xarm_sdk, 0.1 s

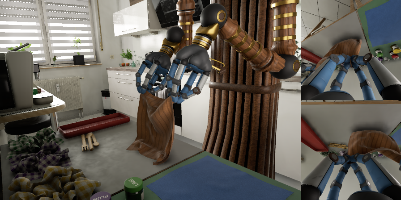R 541 -46 955, 64 0 -76, 55 70 46, 4, tips 0 -12 177, 10 -2 176, -2 11 176, -13 2 177. L 541 142 954, 41 -20 -89, -25 91 -32, 3, tips 0 11 177, 11 -2 177, 0 -11 177, -11 3 178. Base. Camera 1007 630 1100, -58 -79 -22, -80 60 -5
right.set_servo_cartesian([540.9, -45.8, 954.6, 149.0, 26.9, 126.9])
right.set_gripper_position(18)
right.move_thumb(0.0, -12.4, 176.9)
right.move_index(10.1, -1.7, 175.8)
right.move_middle(-1.6, 11.4, 176.1)
right.move_ring(-12.8, 1.6, 176.9)
left.set_servo_cartesian([541.3, 141.8, 954.1, -159.9, 19.2, -157.9])
left.set_gripper_position(12)
left.move_thumb(0.0, 11.4, 177.0)
left.move_index(10.9, -1.6, 177.0)
left.move_middle(-0.2, -11.1, 177.3)
left.move_ring(-11.4, 2.9, 178.0)
base.move(0.0, 0.0, 0.0)

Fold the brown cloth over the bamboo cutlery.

right.set_servo_cartesian([552.0, -47.1, 969.2, 149.3, 26.5, 127.0])
right.set_gripper_position(0)
right.move_thumb(0.0, -3.7, 172.0)
right.move_index(-2.2, -0.4, 167.9)
right.move_middle(-0.4, -2.2, 168.0)
right.move_ring(2.3, 0.3, 168.0)
left.set_servo_cartesian([552.3, 139.7, 968.6, -159.1, 19.7, -156.1])
left.set_gripper_position(0)
left.move_thumb(0.0, 3.3, 172.6)
left.move_index(-3.2, 0.3, 168.5)
left.move_middle(0.0, 4.0, 168.2)
left.move_ring(4.6, 0.2, 168.2)
base.move(0.2, 0.1, 0.0)
